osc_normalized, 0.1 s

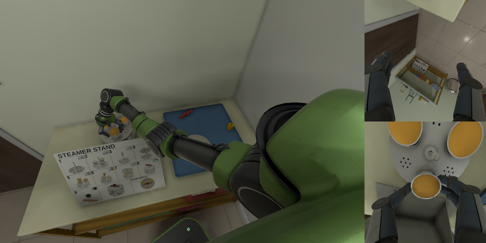R 716 9 135, 0 0 -100, 2 -100 0, 48, tips 0 -32 145, 12 32 146, -12 32 146. L 531 584 149, 49 30 -81, -87 19 -46, 126, tips 0 75 145, 12 -74 147, -12 -74 147. Base. Head -33 51. Camera 99 -39 849, 52 -34 -78, -54 -84 0

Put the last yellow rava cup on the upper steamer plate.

[-0.001, 0.000, -0.017, 0.000, 0.000, 0.000, 0.48, 0.000, 0.000, 0.000, 0.000, 0.000, 0.000, 0.000, 0.000, 0.000, 0.000, 0.000, 0.000, 0.000, 0.000, 0.000, -1.00, 0.000, 0.000, 0.000, 0.000, 0.000, 0.000, 0.000, 0.000, 0.000, 0.000, 0.000, 0.000, 0.000, 0.000]
